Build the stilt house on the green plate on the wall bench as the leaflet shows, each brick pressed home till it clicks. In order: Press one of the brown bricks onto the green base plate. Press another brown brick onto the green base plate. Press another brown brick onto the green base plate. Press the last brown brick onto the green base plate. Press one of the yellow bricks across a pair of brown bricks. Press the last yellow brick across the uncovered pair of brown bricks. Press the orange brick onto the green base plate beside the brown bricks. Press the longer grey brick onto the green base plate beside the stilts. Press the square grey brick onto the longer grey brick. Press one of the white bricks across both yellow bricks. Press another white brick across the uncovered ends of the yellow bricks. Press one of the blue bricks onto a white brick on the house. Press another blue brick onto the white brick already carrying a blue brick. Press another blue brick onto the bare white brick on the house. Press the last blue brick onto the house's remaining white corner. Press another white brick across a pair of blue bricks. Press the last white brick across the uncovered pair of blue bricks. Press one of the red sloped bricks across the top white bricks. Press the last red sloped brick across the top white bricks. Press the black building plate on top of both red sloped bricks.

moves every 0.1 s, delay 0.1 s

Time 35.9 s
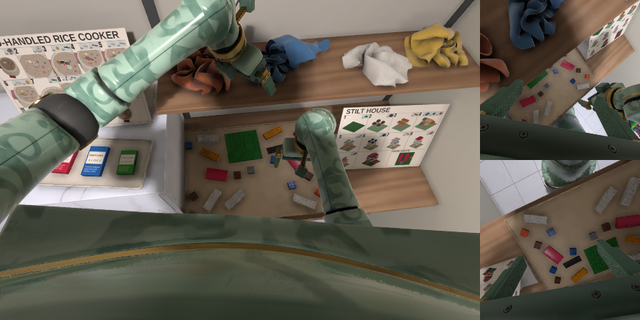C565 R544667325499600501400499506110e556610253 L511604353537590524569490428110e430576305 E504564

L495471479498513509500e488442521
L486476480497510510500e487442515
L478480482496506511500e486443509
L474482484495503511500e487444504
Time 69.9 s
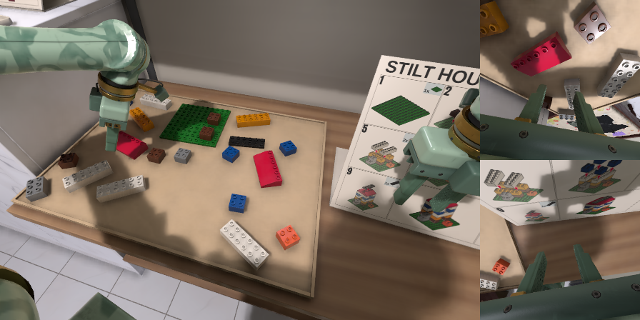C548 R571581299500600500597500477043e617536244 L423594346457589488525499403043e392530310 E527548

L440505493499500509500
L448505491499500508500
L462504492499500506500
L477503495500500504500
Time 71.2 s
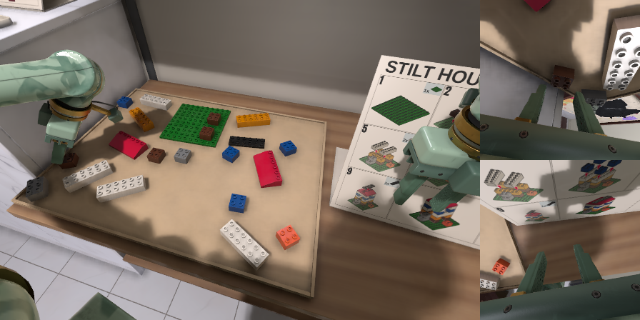C548 R571581299500600500597500477043e617536244 L395602342444582486523499403043e380540296 E527548

L500512500
L500507499501501500460
L500503499501500500460
L500500499500500500466
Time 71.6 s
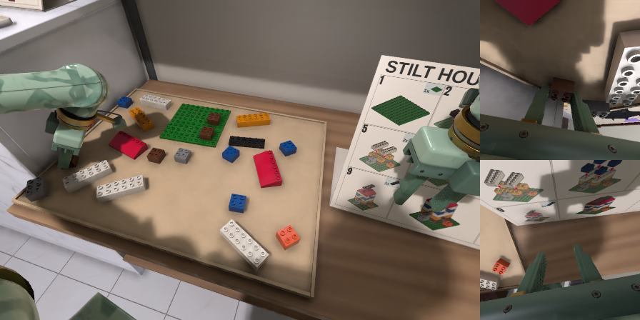C548 R571581299500600500597500477043e617536244 L395606343444582487522500402030e381540296 E527548

hold
L500498501
L506487504500501500500
L514475508500502500500
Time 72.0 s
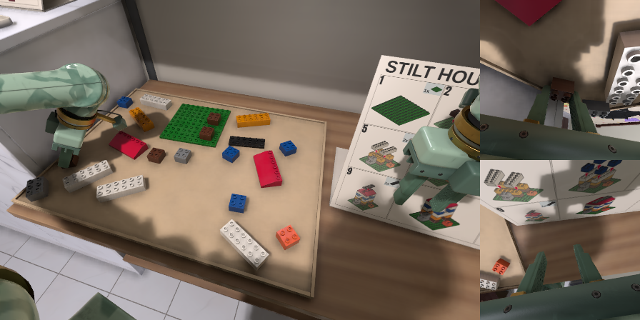C548 R571581299500600500597500477043e618536244 L396604343444582487521500402030e381540297 E527548

L526470515500505500500e513492517
L538472523500507500500e523488527
L546479529500508500500e532485534
L550485531500509500500
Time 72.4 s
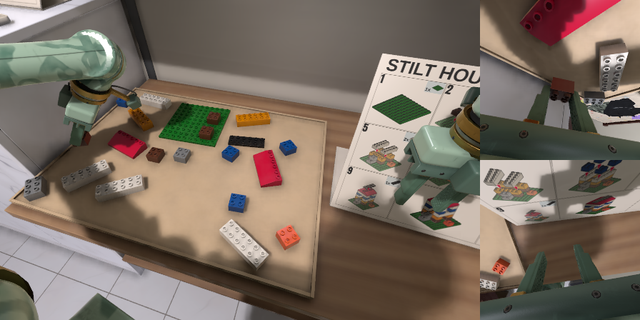C548 R570580299500600500597500477043e617536244 L411592353443582493512500401030e390534308 E527548

R500500499 L552492531500510500500
L552498532500510500500
L552502532501510499500
L551505531501510499500
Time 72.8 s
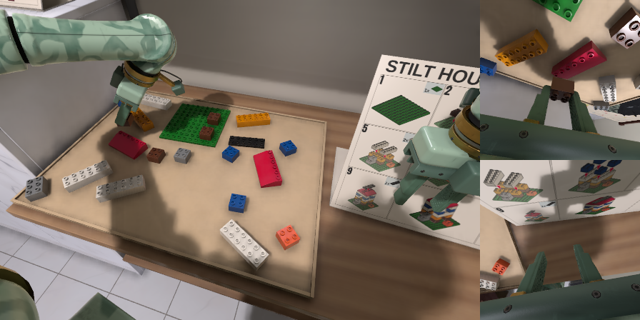C548 R571581299500600500597500477043e617536244 L431591365442581499500499400030e405531319 E527548

L551509531501510499500
L551512532501510499500
L548514530501510500500
L542515526501509500500
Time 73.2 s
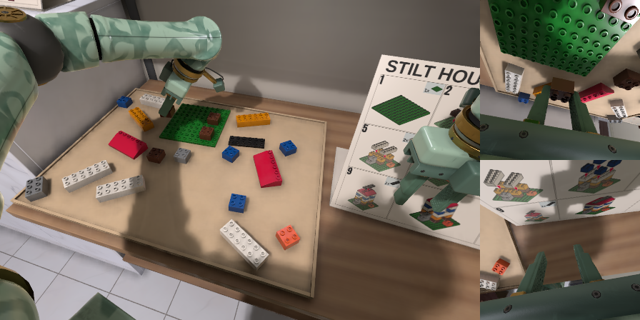C548 R571581299500600500597500477043e617536244 L453595379443582507486499401030e427534329 E527548

L530515519501506500500
L518514512501504500500
L507508506
hold
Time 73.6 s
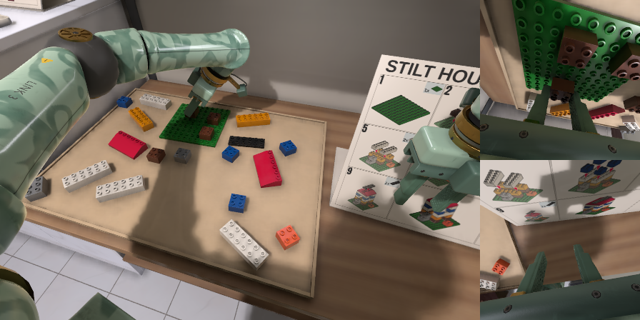C548 R571581299500600500597500477043e617536244 L465601386444582512478499403030e443541331 E527548

hold
hold
hold
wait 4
L500501499
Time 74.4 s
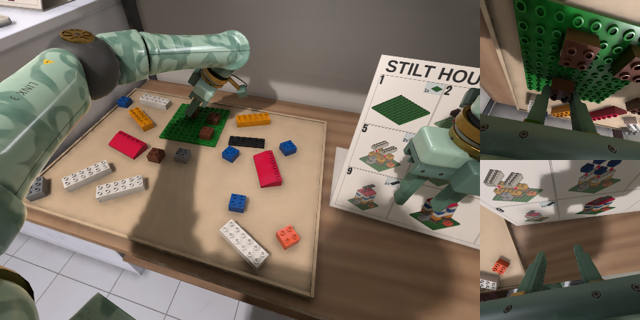C548 R571581299500600500597500477043e617536244 L465601386444582512477499403030e444541331 E527548

L501503497501501500500
L501504498
L499504499
L500505499
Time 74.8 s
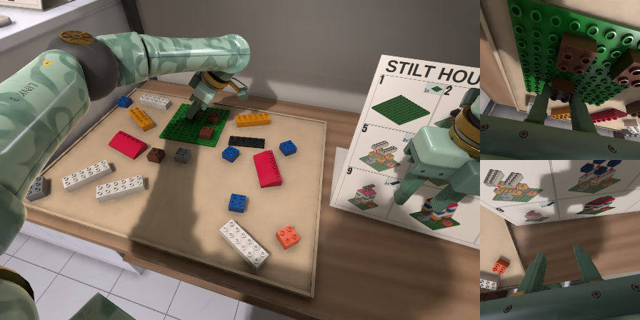C548 R571581299500600500597500477043e617536244 L465603386444582514477500403030e443542331 E527548

L500506499
L500507499499500499500
L500510499
hold
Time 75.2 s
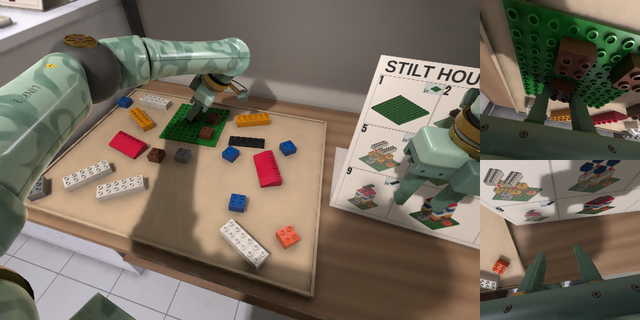C548 R571581299500600500597500477043e617536245 L465604386444582513477500403030e444543331 E527548

hold
L500503499
L500499500500500500513
L500498500
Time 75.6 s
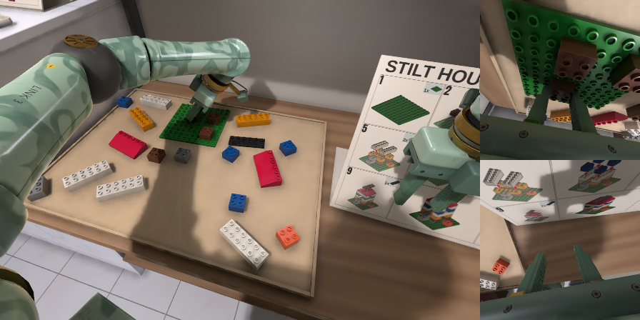C548 R571581299500600500597500477043e618536244 L465604386444581514477500403043e444543331 E527548

L499498499
hold
L500497499
L500489498500500499500
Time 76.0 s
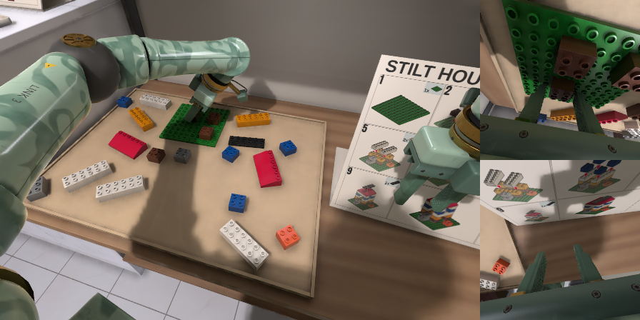C548 R571580299500600500597500477043e618536244 L465604386444582514477500403043e443543331 E527548

L498480495500500498500
L493478487499500494500
L489482477497501490500
L484489466496501485500
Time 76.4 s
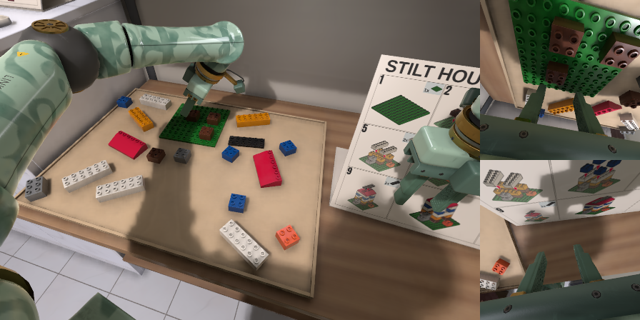C548 R571581299500600500597500477043e617536244 L463596382449585513476501403043e437538331 E527548

L481495457495501481500
L480501453494501479500
L480505452493500479500
L481508455493501480500
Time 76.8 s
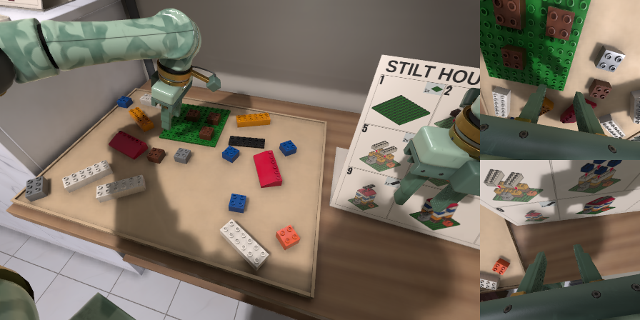C548 R571580299500600500597500477043e618536244 L456595364475597508474501403043e411536323 E527548

L483509460494501482500
L487508471496500487500
L492507482497500492500
L497504492
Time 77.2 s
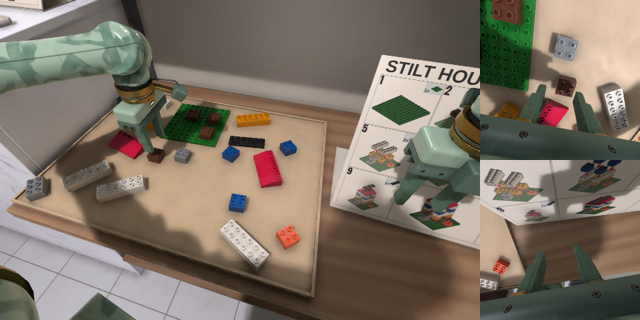C548 R571580299500600500597500477043e618536244 L449599349498600501474501404043e391540309 E527548

L499501497499500499500
hold
hold
L499505499
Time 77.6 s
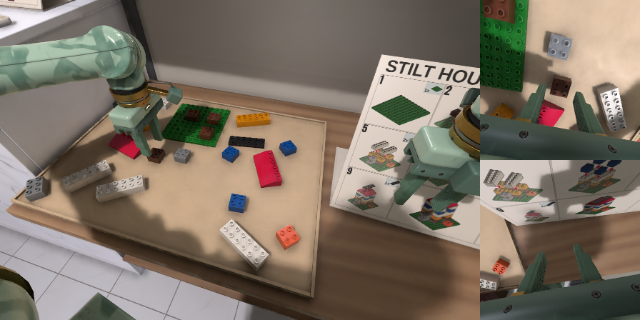C548 R571580299500600500597500477043e618536244 L449599347500600500474500404043e389540307 E527548

L499510499500501500500
L499514499
L499515499
L500511499
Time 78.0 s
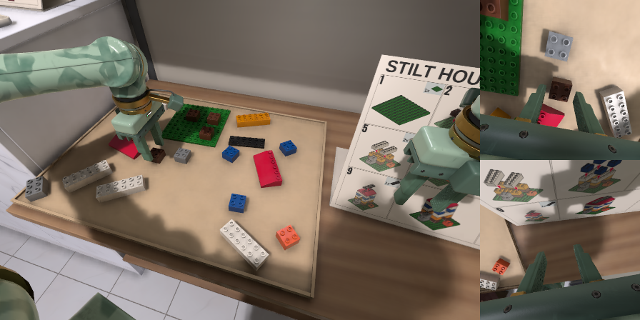C548 R571580299500600500597500477043e618536244 L449604347500600500473500404043e389541307 E527548

L500506500
hold
L500501499
L500500499500500500460
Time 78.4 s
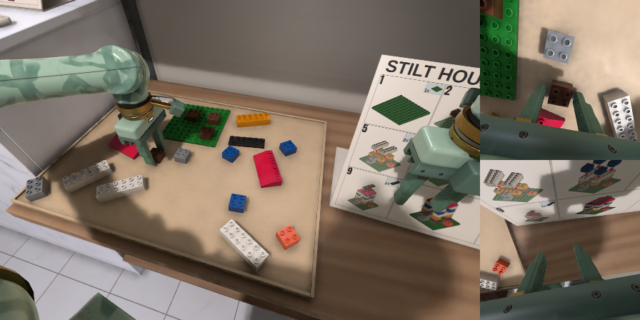C548 R571580299500600500597500477043e617536244 L449607347500600500473500404043e389542307 E527548

L499500499500500500460
L500499500500500500469
L500499500
L500497501
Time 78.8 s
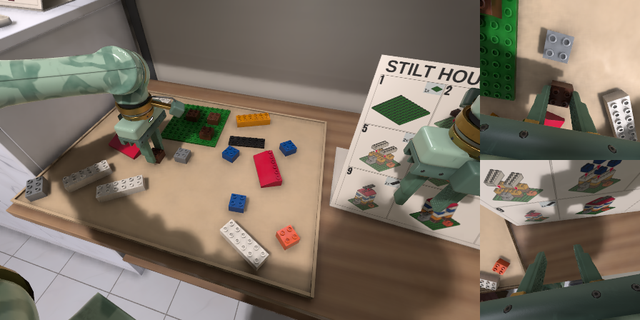C548 R571581299500600500597500477043e617536244 L449607347500600500473500404030e389542307 E527548

L503486505
L508475511
L516473523500499500500
L522480533500498500500e528491524
